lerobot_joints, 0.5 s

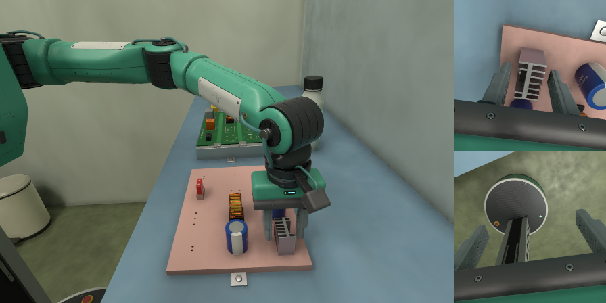R joints 111 53 -81 132 -63 100 -97, 381 -199 283, 0 0 -100, 0 -100 0, 110. L joints 87 5 -99 49 -86 81 -35, 749 21 36, 0 0 -100, -98 -17 0, 46. Torso joints 721. Base. Camera 730 -316 380, -19 86 -47, 98 18 -7
{"right_j1.pos": 111.1, "right_j2.pos": 52.5, "right_j3.pos": -81.2, "right_j4.pos": 131.7, "right_j5.pos": -63.2, "right_j6.pos": 99.8, "right_j7.pos": -97.4, "right_grip.pos": 100, "left_j1.pos": 87.2, "left_j2.pos": 4.8, "left_j3.pos": -99.1, "left_j4.pos": 49.5, "left_j5.pos": -86.2, "left_j6.pos": 81.0, "left_j7.pos": -35.5, "left_grip.pos": 42, "t1.pos": 721.4, "forward.pos": 0.0, "left.pos": 0.0, "turn_left.pos": 0.0}

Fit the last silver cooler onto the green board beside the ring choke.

{"right_j1.pos": 111.1, "right_j2.pos": 52.5, "right_j3.pos": -81.2, "right_j4.pos": 131.8, "right_j5.pos": -63.2, "right_j6.pos": 99.8, "right_j7.pos": -97.4, "right_grip.pos": 100, "left_j1.pos": 86.5, "left_j2.pos": 4.6, "left_j3.pos": -99.3, "left_j4.pos": 49.0, "left_j5.pos": -86.4, "left_j6.pos": 80.5, "left_j7.pos": -35.6, "left_grip.pos": 0, "t1.pos": 721.4, "forward.pos": -0.2, "left.pos": 0.0, "turn_left.pos": 0.0}
